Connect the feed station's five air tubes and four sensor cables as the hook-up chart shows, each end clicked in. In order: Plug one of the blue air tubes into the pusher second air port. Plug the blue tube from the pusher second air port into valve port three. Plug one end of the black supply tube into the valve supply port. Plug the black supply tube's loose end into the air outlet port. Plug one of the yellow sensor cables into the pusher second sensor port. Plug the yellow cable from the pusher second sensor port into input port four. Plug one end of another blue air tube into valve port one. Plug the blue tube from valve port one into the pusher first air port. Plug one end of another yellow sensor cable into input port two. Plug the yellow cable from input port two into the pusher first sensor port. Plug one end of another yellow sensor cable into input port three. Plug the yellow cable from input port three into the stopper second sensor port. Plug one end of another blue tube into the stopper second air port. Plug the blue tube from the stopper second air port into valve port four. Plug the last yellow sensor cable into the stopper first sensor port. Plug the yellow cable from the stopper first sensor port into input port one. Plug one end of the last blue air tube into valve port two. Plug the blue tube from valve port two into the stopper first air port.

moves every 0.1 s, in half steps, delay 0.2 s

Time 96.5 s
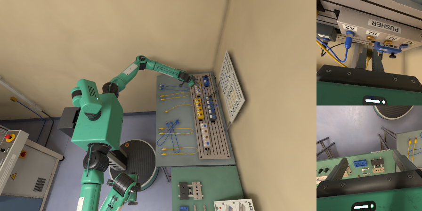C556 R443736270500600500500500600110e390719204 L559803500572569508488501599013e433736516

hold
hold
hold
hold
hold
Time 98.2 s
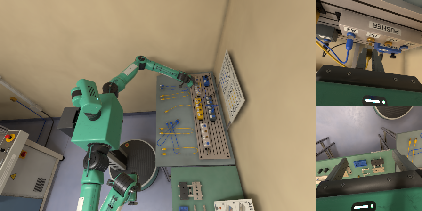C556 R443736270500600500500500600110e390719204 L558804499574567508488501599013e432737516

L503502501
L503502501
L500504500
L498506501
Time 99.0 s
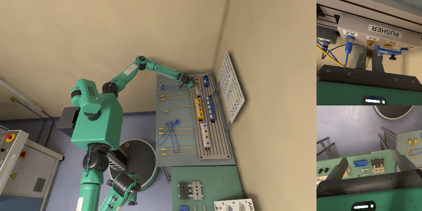C556 R443736270500600500500500600110e390719204 L558806499574567508488500599013e433737515

L498522501
L498526501
L500528500
L498526501
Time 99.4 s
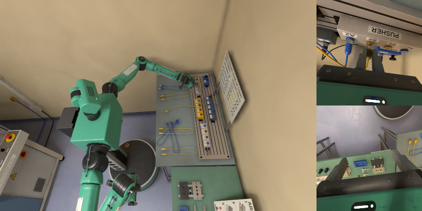C556 R443736270500600500500500600110e390719204 L558807499575566509488500599013e433738515

L498532501
L498536501
L498542501
L501504502500500504500
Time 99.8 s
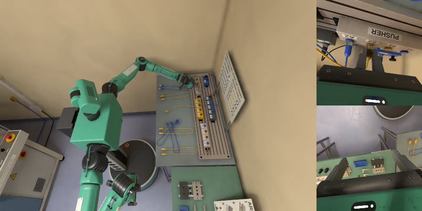C556 R443736270500600500500500600110e390719204 L558808499576565509488500599013e433739515

hold
hold
L498502501
hold
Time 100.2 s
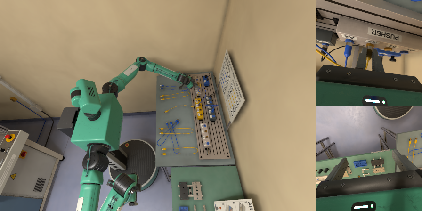C556 R444736270500600500500500600110e391719204 L559808500575566509488500599013e433739515

hold
L497498499500500504500
L497496499
L497498499
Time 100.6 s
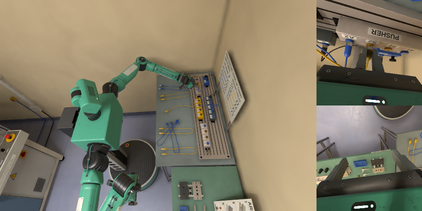C556 R443736270500600500500500600110e390719204 L558808500575566509488500599013e433739515

L497500499
hold
hold
hold
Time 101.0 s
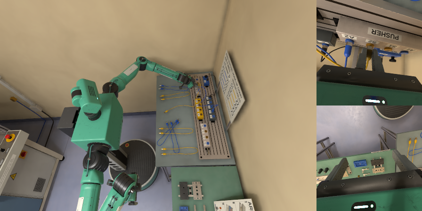C556 R443736270500600500500500600110e390719204 L558808500574567509488500599013e433739515

L497500499500502500519
L496498500498502501500
L487488499
L478474498
L464458496499500503500
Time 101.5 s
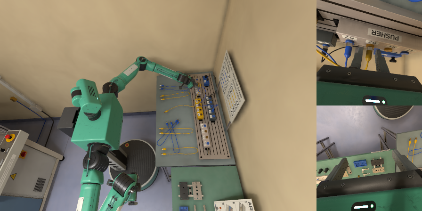C556 R443736270500600500500500600110e390719204 L558808499574567508489501599032e432738516

L452444494500500506500
L443430493500500511500
L435424490498500516500
L430428483497498523500
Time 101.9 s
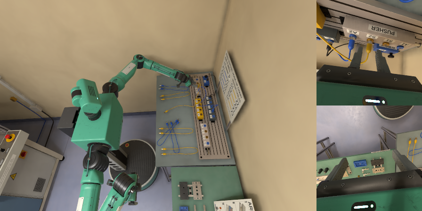C556 R443736270500600500500500600110e390719204 L550799499572569508489500599032e424733521

L430440473495494530500e482464509
L435462462495492535500
L441484457496490536500
L446498453494490537500
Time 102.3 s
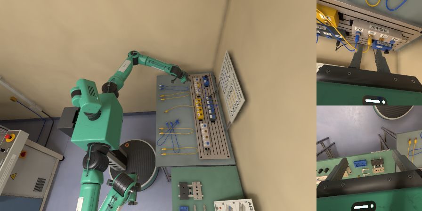C556 R443736270500600500500500600110e390719204 L536785494558581507486501599032e418726523

L448502452494490537500
L446504453494490537500
L446504453492488538500
L448504452491488536500
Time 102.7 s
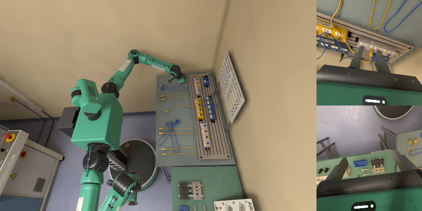C556 R443736270500600500500500600110e390719204 L526785486537592507480501598032e422725522

L448504452491490536500
L448504452489490537500
L448504452489488535500
L448510452489488535500
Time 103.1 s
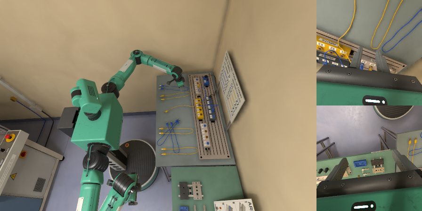C556 R443736270500600500500500600110e390719204 L513786475508600502471500596032e429725519

L449514454489490535500e525500487
L448522452486490534500
L446530453486488534500
L446538453486488534500
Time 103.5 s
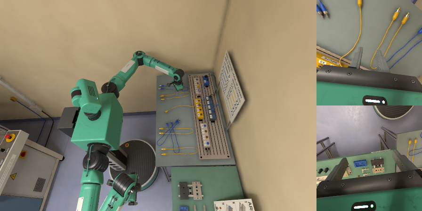C556 R443736270500600500500500600110e390719204 L504788466486599495464500593032e433725517

L447540455486490534500
L449542454483490533500
L448544452483490531500
L449548456484490530500
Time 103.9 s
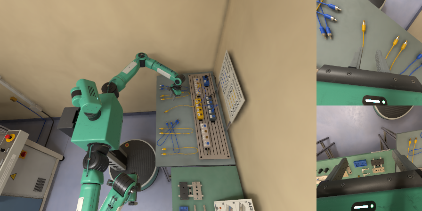C556 R443736270500600500500500600110e390719204 L493796456463591483457499590032e436729515

L453552459485490528500
L463556468487492521500
L475554480491494515500
L485544489
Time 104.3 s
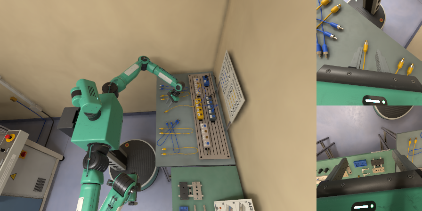C556 R443736270500600500500500600110e390719204 L483806446446578470451499587032e438737512

L491530495497498503500e510508492
L495514498e507502495
L497504499500500500500
hold
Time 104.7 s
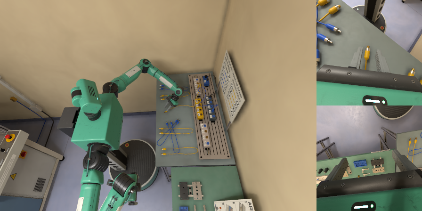C556 R443736270500600500500500600110e390719204 L479816443441573465448499585032e440742510

hold
L498508501
L497518499
L497524499
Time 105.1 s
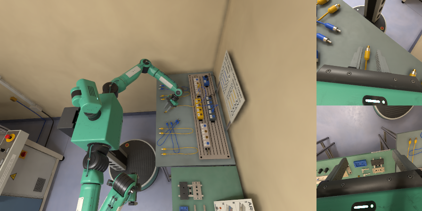C556 R443736270500600500500500600110e390719204 L479817443441573465448499585032e440742510

L499522498
L497520499
L498516501
L498510501
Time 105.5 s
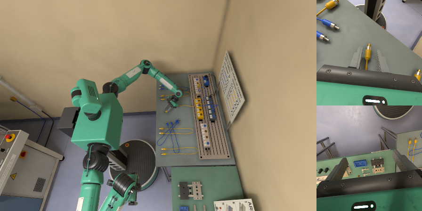C556 R443736270500600500500500600110e390719204 L479821443441572465448499585032e441744509

hold
hold
L498498501500500500468
hold
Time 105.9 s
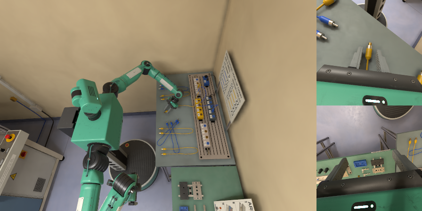C556 R443736270500600500500500600110e390719204 L479824443441572465448499585032e441745508

hold
hold
L498496501
L501482502501500497500
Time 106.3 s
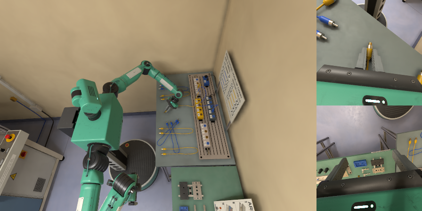C556 R443736270500600500500500600110e390719204 L479824443441572465448499585013e441745508

L504466500502500495500
L512448502504504490500
L518436501508506484500
L527432502514508477500
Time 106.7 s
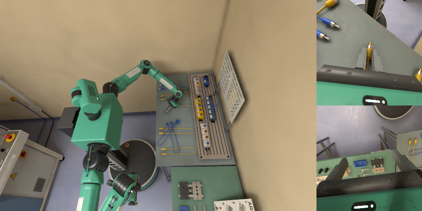C556 R443736270500600500500500600110e390719204 L480820443442574465448500585013e440743509

L534438503516510472500e506458504
L538444504517512467500
L540448503517512467500
L543454504515512468500
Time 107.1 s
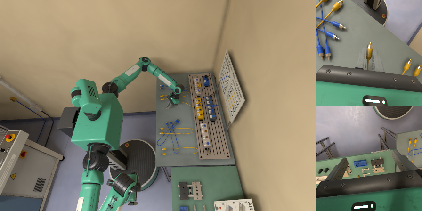C556 R443736270500600500500500600110e390719204 L486807443453585476453500588013e440736511

L545460505514512466500
L550470505513512464500
L554478504513512464500
L558484504511510465500
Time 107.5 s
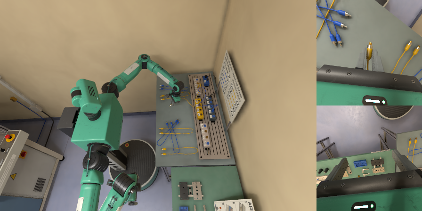C556 R443736270500600500500500600110e390719204 L495798444474596489461500592013e441730511

L561486505511510465500e512484493
L561488507511512463500e508490494
L559488506511512463500e507496495
L559488506511512463500e502498499
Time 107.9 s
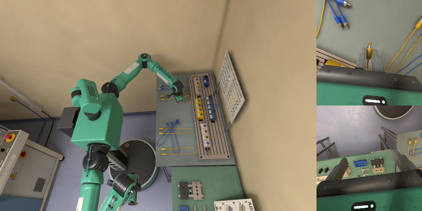C556 R443736270500600500500500600110e390719204 L508794445499600499468500595013e443727510

L559488506509512464500
L561488505506512463500
L560490503506510463500
L560490499506510463500
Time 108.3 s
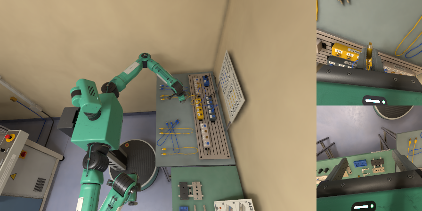C556 R443736270500600500500500600110e390718204 L522792446529596506478500598013e443727510

L563492491506512463500
L570500471504512464500e528516478
L575510445503510466500e547522461
L574520428503508471500e558528448
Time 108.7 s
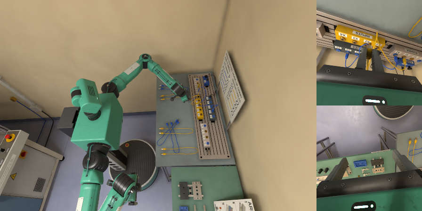C556 R443736270500600500500500600110e390718204 L534790446551586507485501599013e444728509

L565528421503508475500
L549536434501506480500
L532542452499504487500
L518538471499502492500
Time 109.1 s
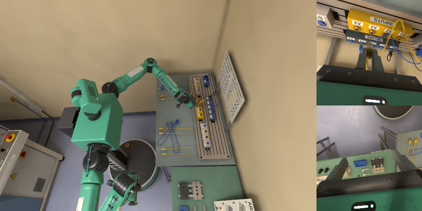C556 R444736270500600500500500600110e390719204 L550794432568573505492500600013e455734500

L509530485
L502516495
hold
hold
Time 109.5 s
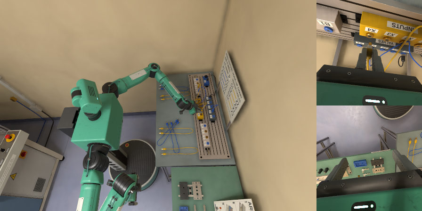C556 R443736270500600500500500600110e390719204 L555802425573568504494501600013e459741493

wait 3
L499498503
L497498503
L497498503
hold
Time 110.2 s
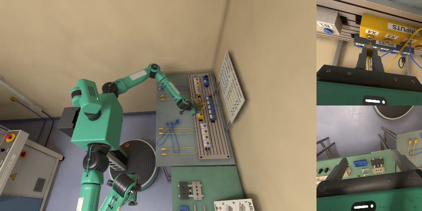C556 R443736270500600500500500600110e390719204 L556803425573568504494501600013e459741493

hold
L498500501502500499500
L497504497
L496506495503500497500
L494508496
L495508498
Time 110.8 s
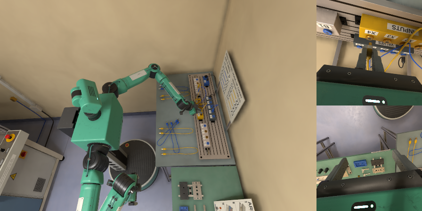C556 R443736270500600500500500600110e390719204 L555803425573568504494500600013e459741493

L498508501e505496496
L498506501e505496496
L501502502
L502504504
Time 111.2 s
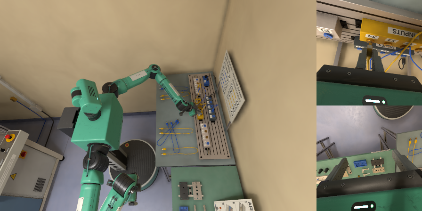C556 R443736270500600500500500600110e390719204 L555805424574567505494499600013e460742492

hold
L501506502
L499508503
L499512503
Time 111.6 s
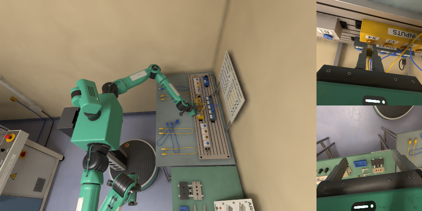C556 R443736270500600500500500600110e390719204 L555806424574567505494499600013e460742492

L499516503
L499520503
L499522503
L500526504
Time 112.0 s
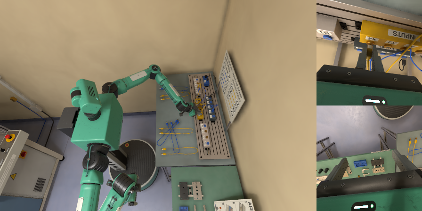C556 R443736270500600500500500600110e390719204 L555807424575566505494499600013e460743491

L499526503
L497526503
L497532503
L497536503
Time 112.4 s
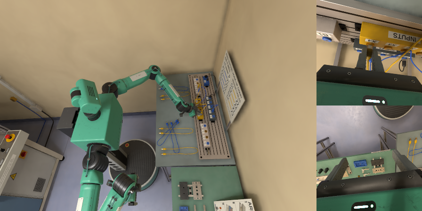C556 R443736270500600500500500600110e390719204 L555808424575566505494500600013e460744491

L501502502500500500500
hold
hold
hold
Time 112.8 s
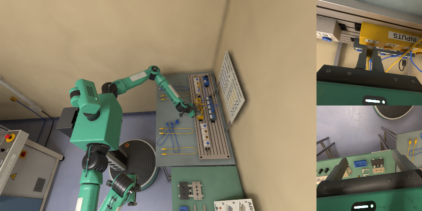C556 R443736270500600500500500600110e390719204 L555808424577564505494499600013e460745491

hold
hold
L501498502
L501494502
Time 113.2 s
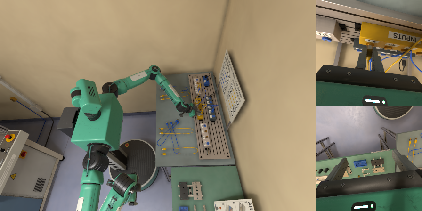C556 R443736270500600500500500600110e390719204 L556808424576565505494499600013e459745491

L501496502
L501498502
hold
hold
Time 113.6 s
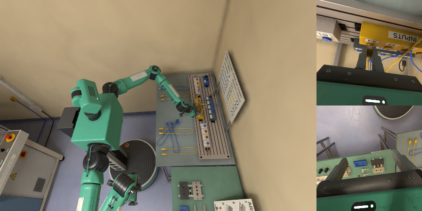C556 R443736270500600500500500600110e390719204 L556808424576565505494499600013e460745491

hold
L501500502498502501519
L499498503496502500500
L490488502497502499500
L477474501
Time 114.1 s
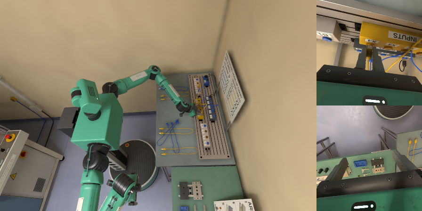C556 R443736270500600500500500600110e390719204 L556808424575565504495500600026e459745492

L462458498499500503500e491474519
L452444500500500506500
L442432502500500511500
L436426507500500515500
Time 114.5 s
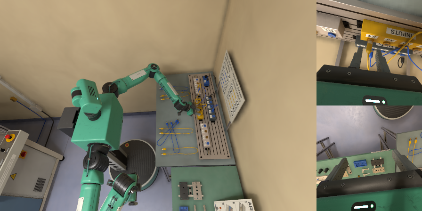C556 R443736270500600500500500600110e390719204 L549800424574567503495501600032e457740496

L430430520499502524500
L427442539498502531500e463446541
L430464561499504535500e454448545
L433484578500506537500
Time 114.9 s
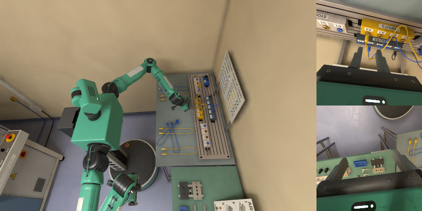C556 R443736270500600500500500600110e390719204 L537787426565576502496501600032e453733502

L436498587499506539500
L440502590499506539500
L442506591501506539500
L442504591503506538500
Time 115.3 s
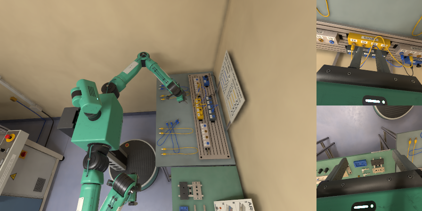C556 R443736270500600500500500600110e390719204 L522784445540592499501501600032e438724514

L440504590503506538500
L440506590501506539500
L440506590503506538500e467492516
L440508590503506540500e473490513
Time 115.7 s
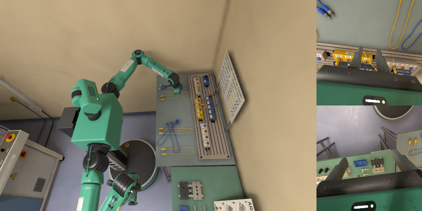C556 R443736270500600500500500600110e390719204 L510786463514599499505501600032e427723520

L440512590503506540500
L440518590505506537500
L440526590505506537500
L440534590505506539500
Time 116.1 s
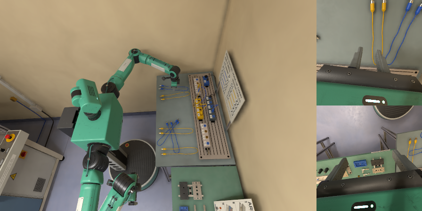C556 R443736270500600500500500600110e390719204 L499788480490599500509501600032e423722522

L440540590507506538500
L441542587508506536500
L442544585506506534500e504510498
L444544584506508534500e509508496
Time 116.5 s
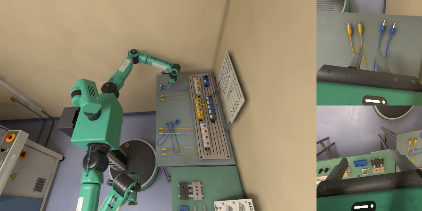C556 R443736270500600500500500600110e390719204 L487795499464593505514500599032e420724523

L448546578507508532500e515512494
L452550567508506529500
L463552552507504521500
L477550533505502513500
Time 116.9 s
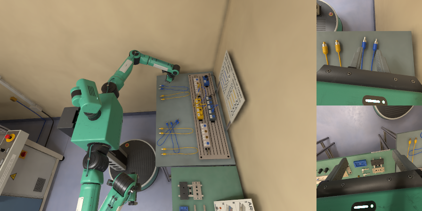C556 R443736270500600500500500600110e390719204 L475805516443581511519500598032e421726522

L486540519503502507500
L491528510502502504500
L494514502
hold
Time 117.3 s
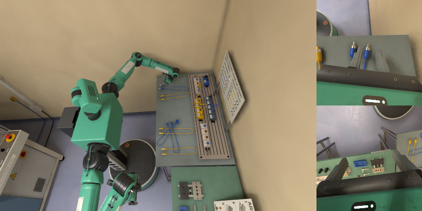C556 R443736270500600500500500600110e390719204 L471815523435575514520500598032e424731521

hold
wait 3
L501498497
hold
hold
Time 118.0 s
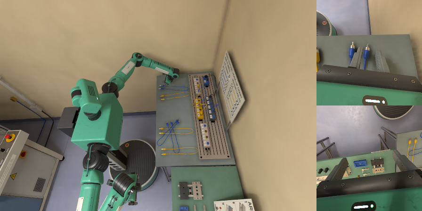C556 R443736270500600500500500600110e390719204 L471817523435575514520499598032e425731520

hold
L495508498
L490518498
L492524497
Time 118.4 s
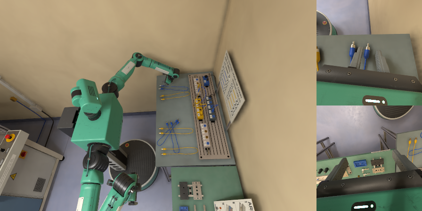C556 R443736270500600500500500600110e390719204 L471817523435575514520499598032e425731520

L495522498
L497520499
L497518499
L497512499
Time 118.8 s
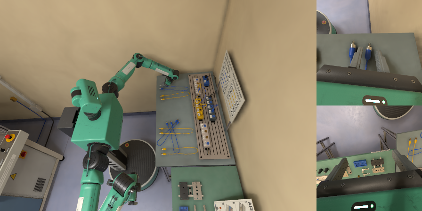C556 R443736270500600500500500600110e390719204 L470821522435575514520499598032e425733520

hold
hold
L497496499500500500468
hold
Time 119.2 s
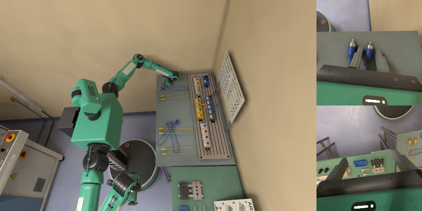C556 R443736270500600500500500600110e390719204 L470824522435575514520499598032e426734519

hold
L500498500
L500496500
L499484498499498498500
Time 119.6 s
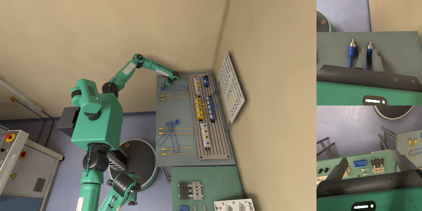C556 R443736270500600500500500600110e390719204 L470824522435575514520499598013e426734519

L501468497498498496500
L505448496499500492500e485474511
L508432492498500490500
L517416489497496482500
